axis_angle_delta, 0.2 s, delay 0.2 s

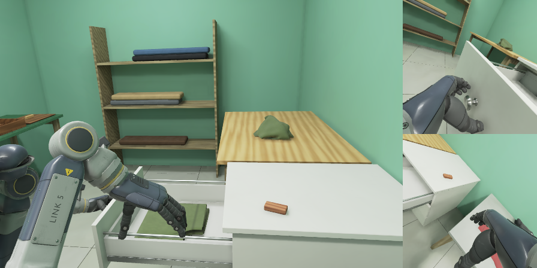R 503 -191 394, 0 0 -100, 100 0 0, 96, tips 15 -12 123, 21 106 124, 4 106 125, -13 107 122, -28 104 102. L 348 423 74, 82 -28 -50, -32 -95 0, 80, tips 16 0 125, 21 -96 125, 4 -93 125, -12 -94 122, -28 -94 107. Base. Camera 521 -678 747, 18 94 -30, 98 -20 -4

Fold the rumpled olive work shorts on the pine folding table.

right position: 0.0 0.0 0.0; rotation: -0.12 -0.98 -0.16 0.1
left position: -0.2 0.1 0.2; gripper: 7.9; thumb: -0.1 0.0 0.0; index: 0.0 0.3 0.0; middle: 0.0 0.1 0.0; ring: 0.0 0.0 0.0; little: 0.0 0.0 0.0
